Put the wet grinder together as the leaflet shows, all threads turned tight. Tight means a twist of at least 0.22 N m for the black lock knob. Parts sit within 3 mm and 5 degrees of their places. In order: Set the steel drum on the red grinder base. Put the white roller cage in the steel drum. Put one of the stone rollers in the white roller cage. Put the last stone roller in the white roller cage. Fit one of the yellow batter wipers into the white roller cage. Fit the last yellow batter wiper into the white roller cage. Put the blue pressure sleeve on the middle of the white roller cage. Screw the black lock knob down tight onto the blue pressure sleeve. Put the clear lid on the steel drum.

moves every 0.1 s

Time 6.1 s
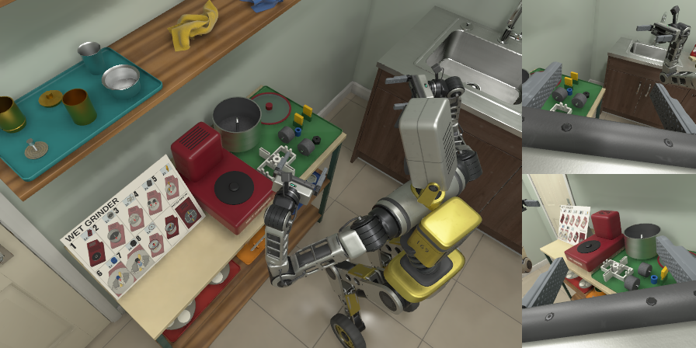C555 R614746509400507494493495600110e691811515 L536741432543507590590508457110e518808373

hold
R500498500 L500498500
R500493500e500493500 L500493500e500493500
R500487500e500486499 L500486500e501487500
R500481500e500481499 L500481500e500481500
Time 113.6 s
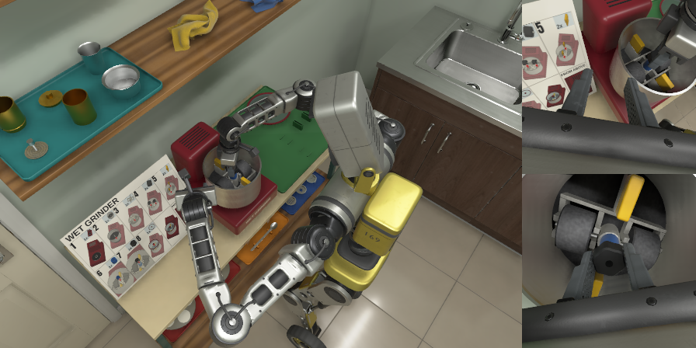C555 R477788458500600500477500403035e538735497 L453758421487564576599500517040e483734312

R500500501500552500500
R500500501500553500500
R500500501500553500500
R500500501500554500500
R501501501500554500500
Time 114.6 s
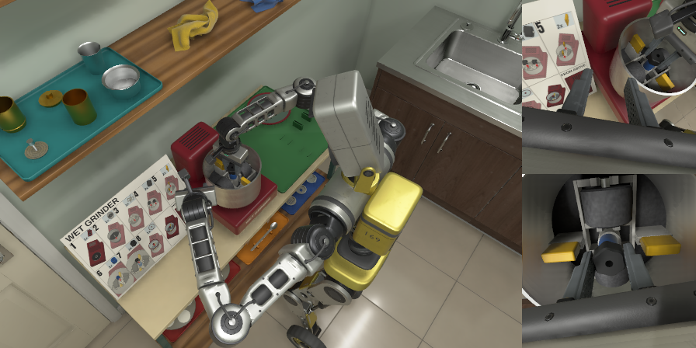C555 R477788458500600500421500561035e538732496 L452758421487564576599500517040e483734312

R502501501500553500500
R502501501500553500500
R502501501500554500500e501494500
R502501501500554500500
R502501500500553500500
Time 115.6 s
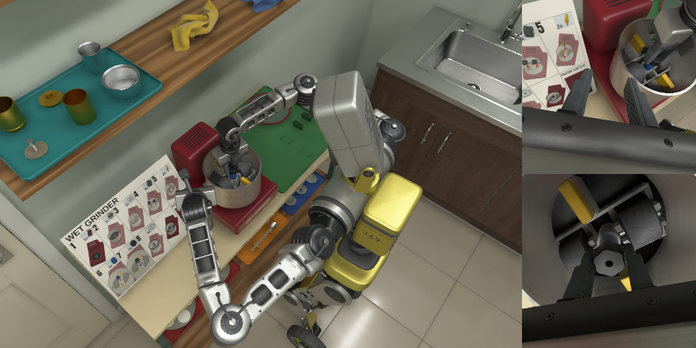C555 R477788458500600500589500546035e538728496 L452758421487564576599500517040e483734312

R502501499500554500500
R501501499500553500500
R501501499500553500500
R501501499500550500500
R501501499500531500500
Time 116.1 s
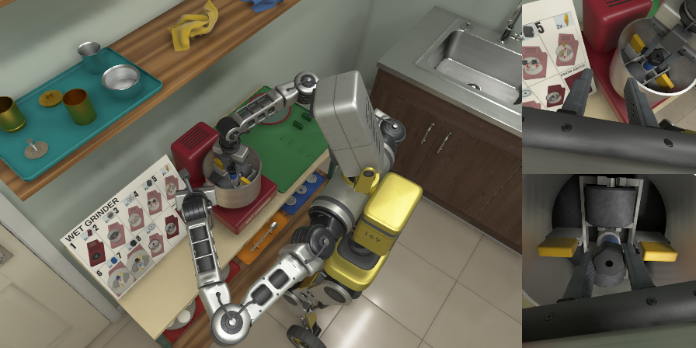C555 R477788458500600500587500451035e538725495 L453758421487564576599500517040e483734312

R501501499500511500500
hold
hold
R501501499500499500510
hold
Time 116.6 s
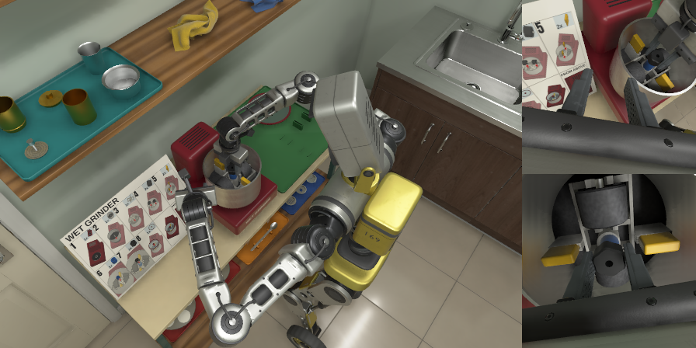C555 R477788458500600500582500442041e538725495 L453758421487564576599500517040e483734312

R500500500
hold
R500500500500496501500
R500500500500479501500
R500500500500460500500
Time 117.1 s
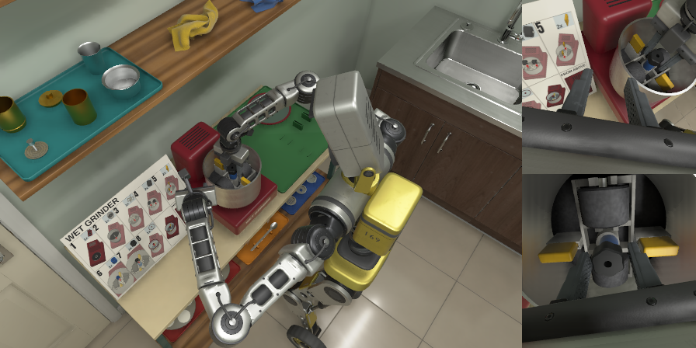C555 R477788458499600500589501454045e539726496 L453758421487564576599500517040e483734312

R500500500500451499500
R500500500500450500500
R500500500500450500500
R500500500500450500500
R500500500500449500500
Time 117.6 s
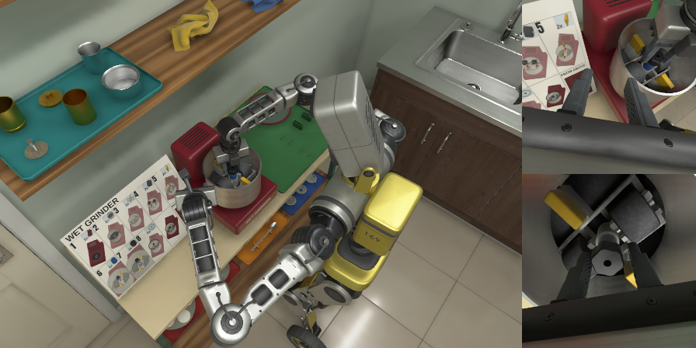C555 R477788458500600500590500545045e538728496 L453758421487564576599500517040e483734312

R500500500500449500500
R500500500500450500500
R500500500500450500500
R500500500500450500500
R500500500500450500500
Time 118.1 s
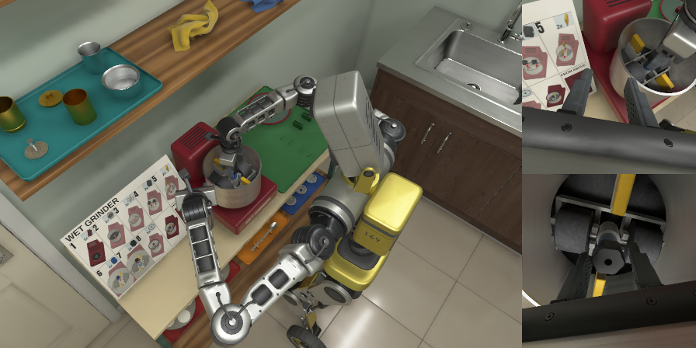C555 R477788458500600500516500599045e538730496 L453758421487564576599500517040e483734312

R500501500500449500500
R500501500500449500500
R500500500500450500500
R500499500500450500500
R500500500500450500500
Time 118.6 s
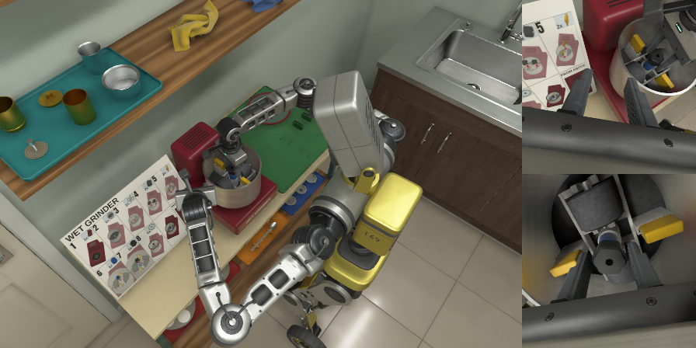C555 R477788458500600500429500570045e538732497 L453758421487564576599500517040e483734312

R500500500500449500500
R500500500500449500500
R500500500500450500500
R500500500500450500500
R500500500500453500500
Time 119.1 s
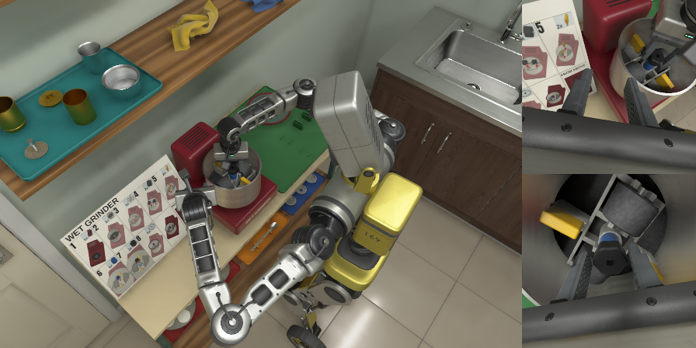C555 R477788458499600500402500482045e538733497 L453758421487564576599500517040e483734312

R500500500500471500500
R500500500500490500500
hold
hold
R500500500500500500460
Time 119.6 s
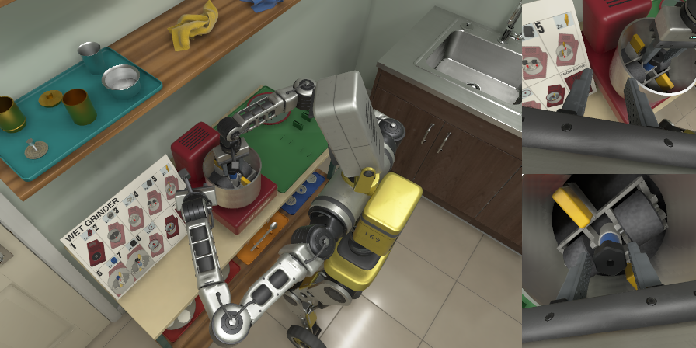C555 R477788458499600500409500458045e538734497 L453758421487564576599500517040e483734312

R500500500500500500460
R500500500500500499462
hold
R501500500500503500500
R501500500500521500500
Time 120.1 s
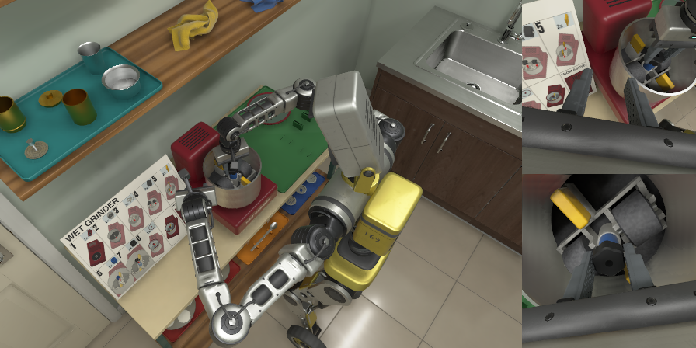C555 R477788458499600500407500463035e538734497 L452758421487564576599500517040e483734312

R501500500500540500500e499496499
R501500500500548500500
R501500500500550500500
R501500500500551500500
R501500500500551500500
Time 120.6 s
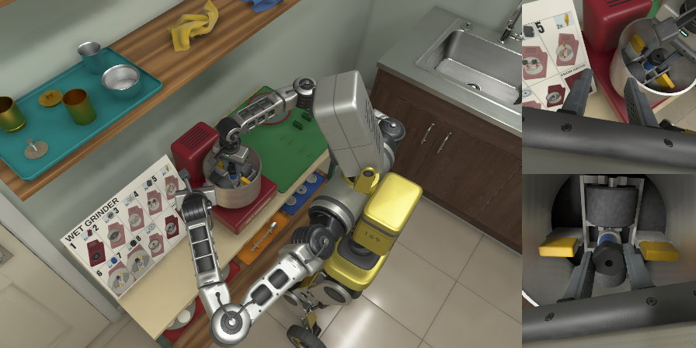C555 R477788458500600500413499550035e538732497 L452758421487564576599500517040e483734312

R501500500500550500500
R501500500500550500500
R501500500500551500500
R501500500500551500500
R501500500500550500500e501495500
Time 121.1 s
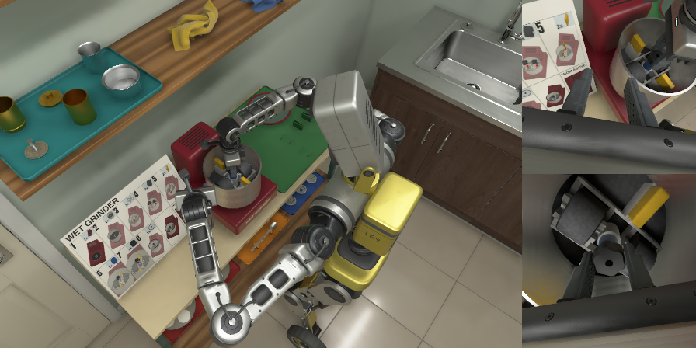C555 R477788458500600500489500599035e538731496 L452758421487564576599500517040e483734312

R501500500500550500500
R501500500500551500500
R501500500500551500500
R501500500500551500500
R501500500500550500500
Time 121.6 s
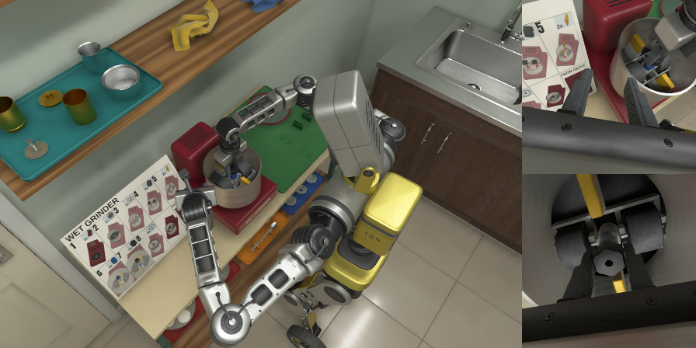C555 R477788458500600500574500567035e538729496 L452758421487564576599500517040e483734312

R501500500500550500500
R501500500500551501500
R501500500500551501500
R501500500500549500500
R501500500500543500500e500493498
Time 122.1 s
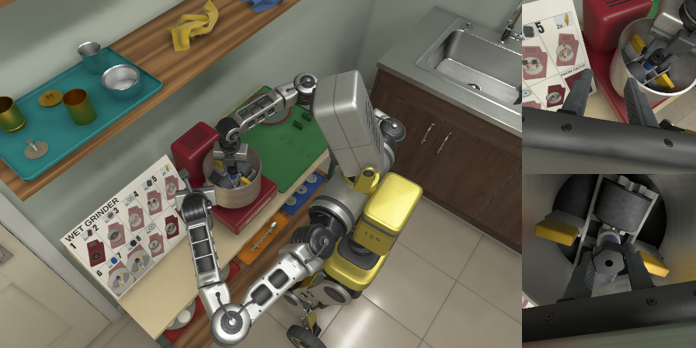C555 R477789458500600500598500482035e538727496 L453758421487564576599500517040e483734312

R501500500500535500500
R501500500500520500500
R501500500500508500500
hold
hold
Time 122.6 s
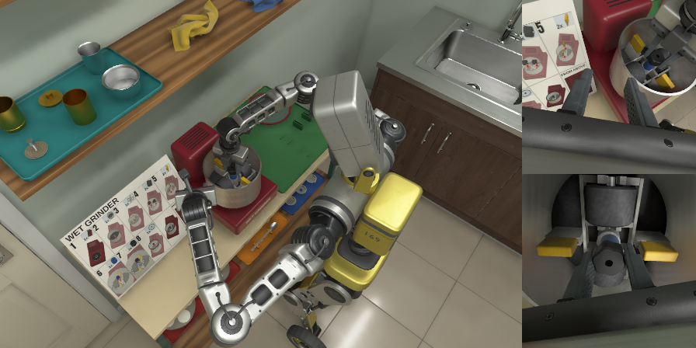C555 R477789458500600500591500459035e538726495 L452758421487564576599500517040e483734312

R501500500500501500510
hold
hold
hold
R499498500
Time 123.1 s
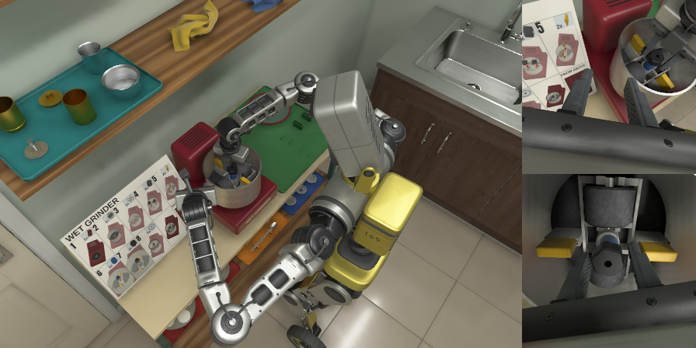C555 R477789458500600500591500458045e538726495 L453758421487564576599500517040e483734312

R500488500
R501476502
R505468514503497501500
R509467527506493501500
R513478538509489502500
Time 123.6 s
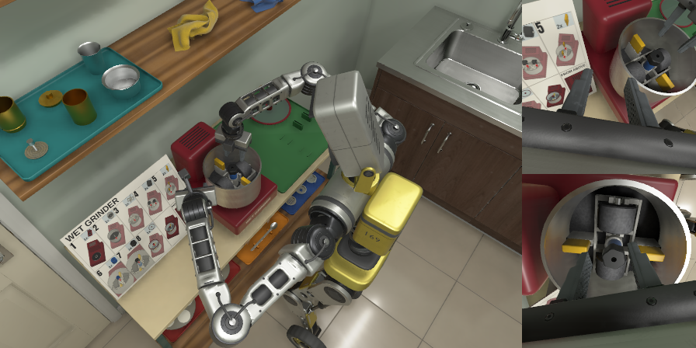C555 R480775466498600506594504465045e542718498 L453758421487564576599500517040e483734312

R516492546510487502500
R517502549511487502500
R517506549512486503500
R517509548512486503500
R516511548511486502500
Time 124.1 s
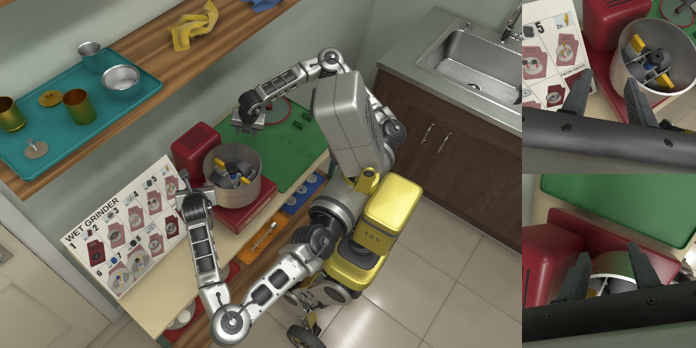C555 R489777493488596526599514492045e557716512 L453758421487564576599500517040e483734312

R516512548511486502500
R516513547512486502503
R516514546512487502500e530504517
R515515546511487503507e532505516
R515516545511486503500
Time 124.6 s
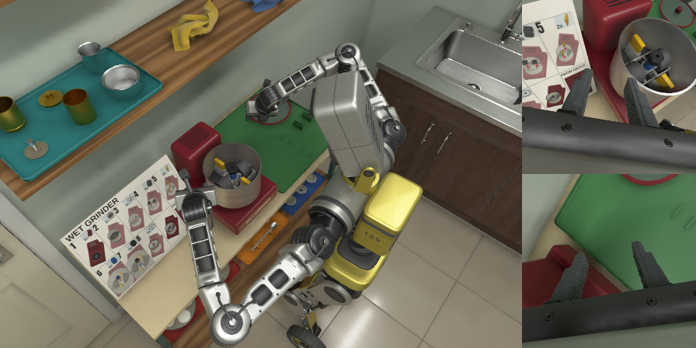C555 R497784519475588541596517522055e574718522 L453758421487564576599500517040e483734312

R515517545511486502504
R514517544511486502500
R514518544512486503500
R515519543512486503500e534514508
R515520543511487503500
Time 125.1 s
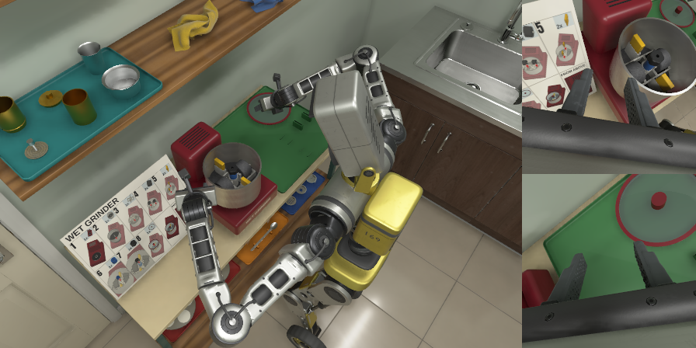C555 R505794543459576550586514550059e592726529 L453758421487564576599500517040e483734312

R514521542511487503500e532523505
R513522542511486503500e530525503
R513523541511486503500e526526501
R513524539512487503500e522523500
R512527538512487503500e518525498 Le500501499
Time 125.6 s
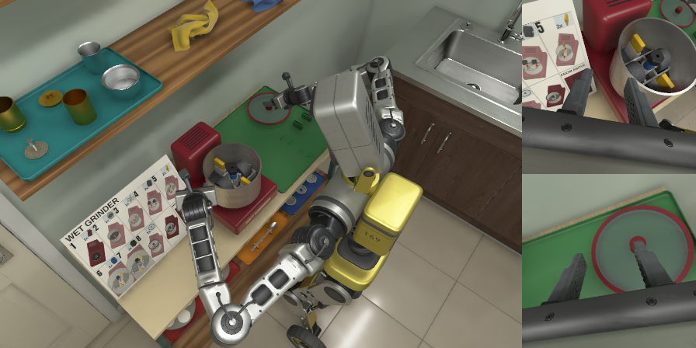C555 R512807565442562552569504572059e607739530 L453758421487564576599500517040e483734312

R511529535510488503500e514529497
R510529526506492502500e510531496
R506525516e504529496
R503515508501500500500e501519497
hold
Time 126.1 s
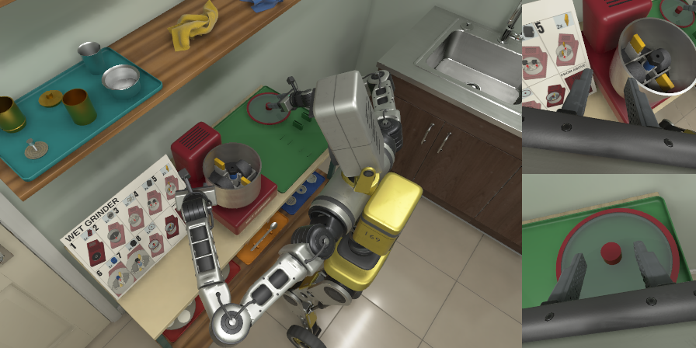C555 R516820576436557551562499579059e611753528 L453758421487564576599500517040e483734312

hold
hold
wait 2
R500500499
hold
R500500500
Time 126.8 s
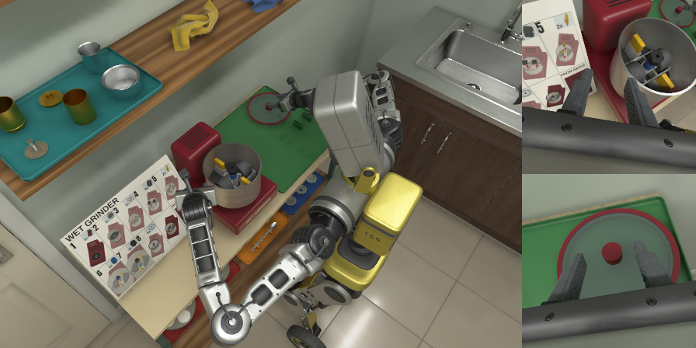C555 R516819575436557551562499579059e611753528 L453758421487564576599500517040e483734312

hold
hold
R494511505
R488521509
R486525510
R488523510
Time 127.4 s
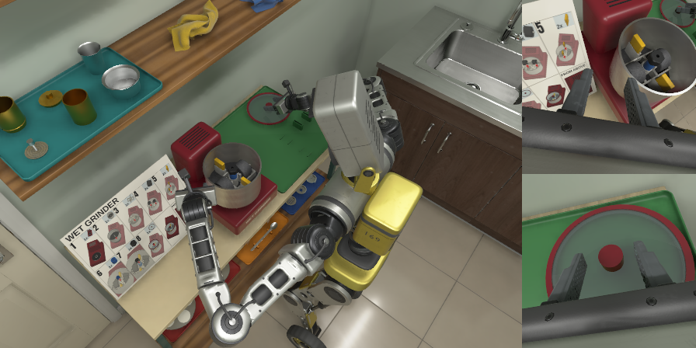C555 R511828579436557551562500579059e605759528 L453758421487564576599500517040e483734312

R493514506
R498505502e498510497
R500501500
hold
hold
R500500500500500500460
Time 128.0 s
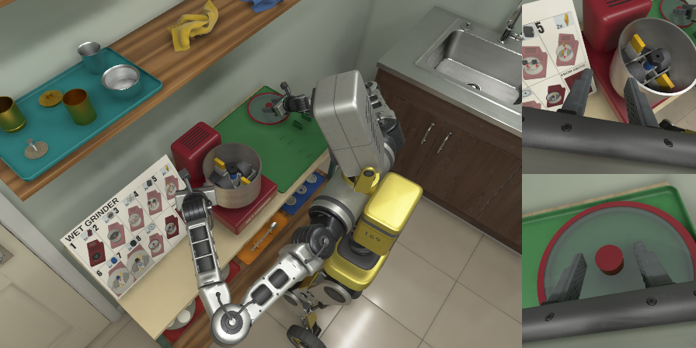C555 R510831580436557551562499579059e603764526 L453758421487564576599500517040e483734312

R500500500500500500460
R500500500500500500460
R500499500500500500490
R500497500500500500490
R500488500500500500490
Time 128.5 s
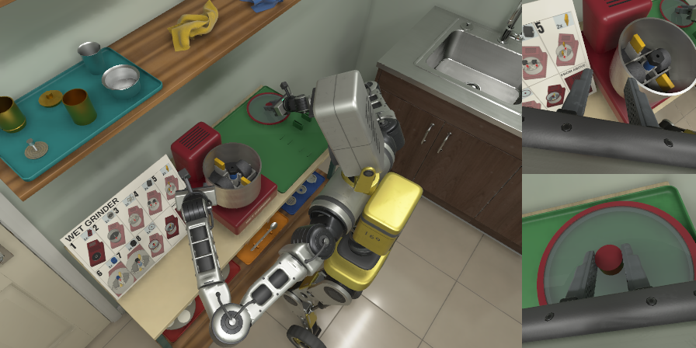C555 R510830580436558551562499579031e603763526 L453758421487564576599500517040e483734312

R500475500
R499463498500499500500
R498455493500498500500
R495451485500496500500
R493452476500495500500
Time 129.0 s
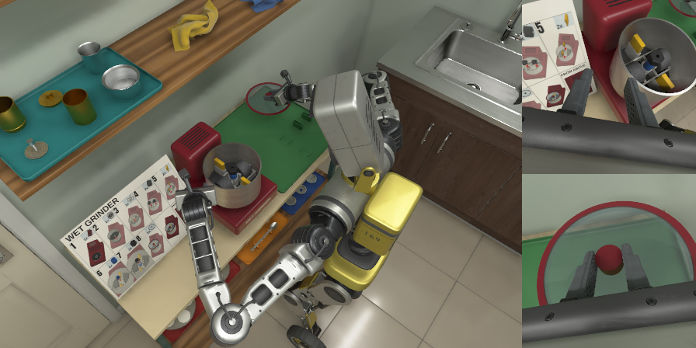C555 R509810577435558549559499580031e609752529 L453758421487564576599500517040e483734312

R490456468500495501500
R488460463500494501500
R487464460500494500500
R486468457500494500500
R486471454500495500500
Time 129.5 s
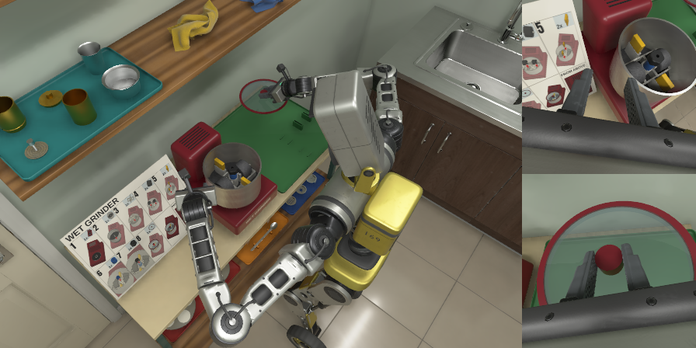C555 R503789556430557542551499586031e613746529 L453758421487564576599500517040e483734312

R486473453500495500500
R485475452500494501500
R484478451500494501500e485493503
R485480450500494500500
R485481449500494500500
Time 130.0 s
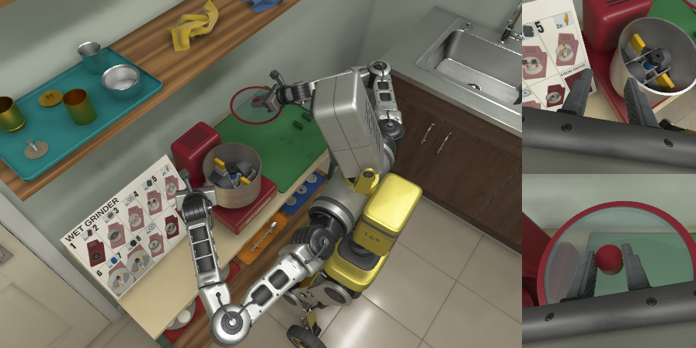C555 R495776529426557534541499591031e605743530 L453758421487564576599500517040e483735312

R484483448499494500500
R484485448500495500500
R484486448500495500500e464493498
R485488447500494500500
R485490447500494500500
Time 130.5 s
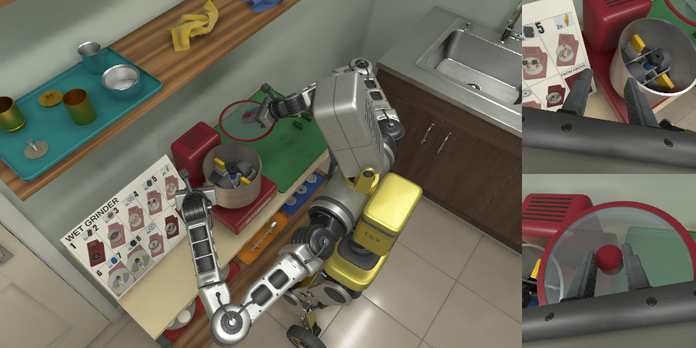C555 R487768501423558526532499595031e587740529 L453758421487564576599500517040e483734312

R485492447500494501500e458491489
R484494447500494501500e457488486 Le501496499
R484496447500494500500e456494482
R485502447499495500500e456498478
R485506449500495500500e459503477
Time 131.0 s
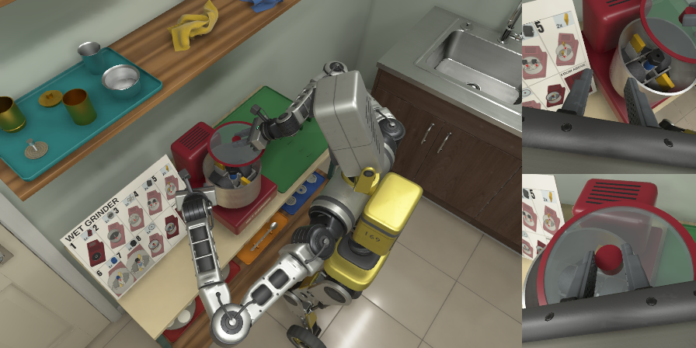C555 R478766471420557518522500598031e563737521 L453758421487564576599500517040e483734312

R489512460500496500500e468506479
R493517473
R497512488
R499504497
hold
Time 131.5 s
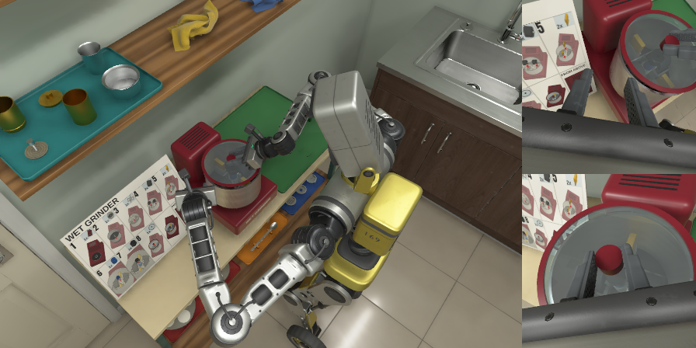C555 R475772458420557515518500598031e553740514 L453758421487564576599500517040e483734312

hold
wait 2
R501505500
R501510500501500501500
R500511500
R500509499
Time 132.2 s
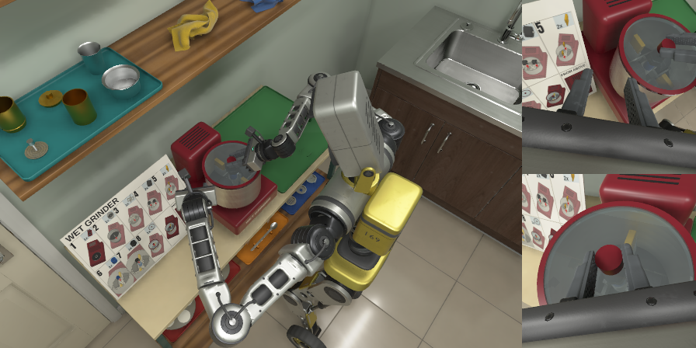C555 R475775459419557516519499598031e553742514 L453758421487564576599500517040e483734312

R500506500
hold
hold
R500501500
R500501500500500500523
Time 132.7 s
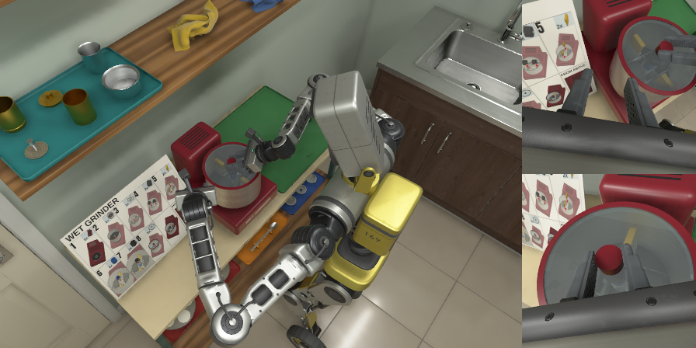C555 R475776458419557516518499598032e553743514 L453758421487564576599500517040e483734312

hold
hold
hold
R501498500
R507488499
R515475497
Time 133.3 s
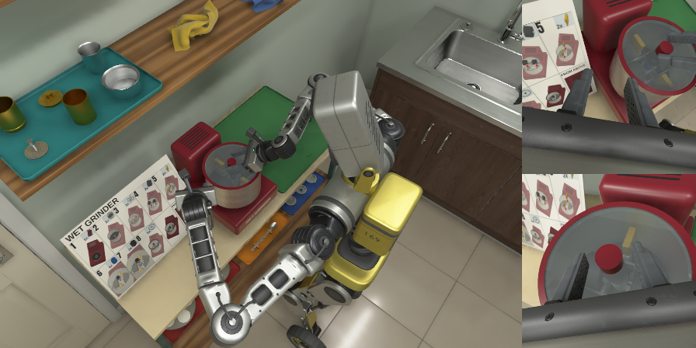C555 R476775458419557515518499598054e553742514 L453758421487564576599500517040e483734312

R524466495
R530464494e506476504
R529469495e506475502
R523476496e505482502
R513487497
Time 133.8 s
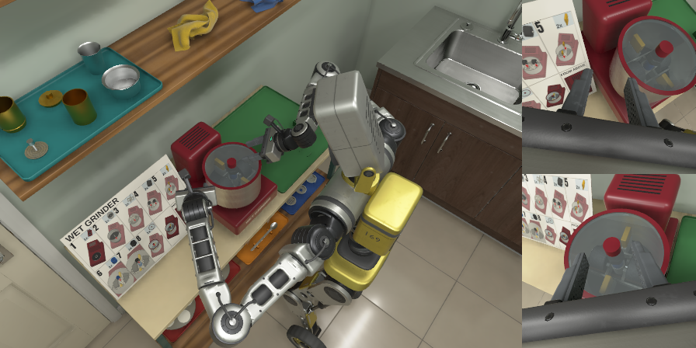C555 R490758456419556515518499598054e556731516 L453758421487564576599500517040e483734312

hold
hold
hold
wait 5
R500499500
hold
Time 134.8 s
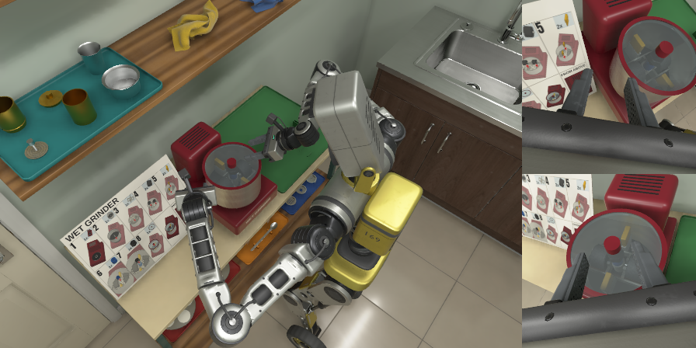C555 R491757455419557516518499598054e556731516 L453758421487564576599500517040e483734312

hold
hold
hold
hold
hold
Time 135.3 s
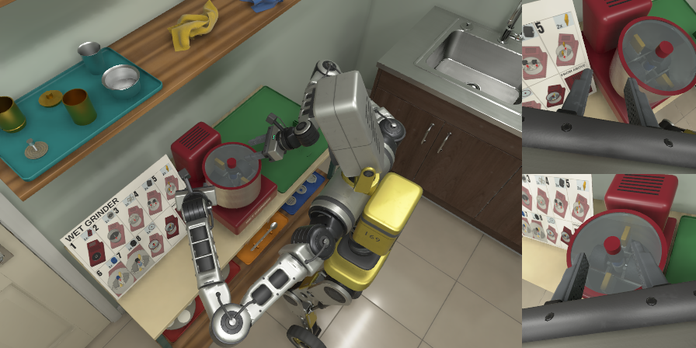C555 R491757455419557516518499598054e556731516 L453758421487564576599500517040e483734312

done
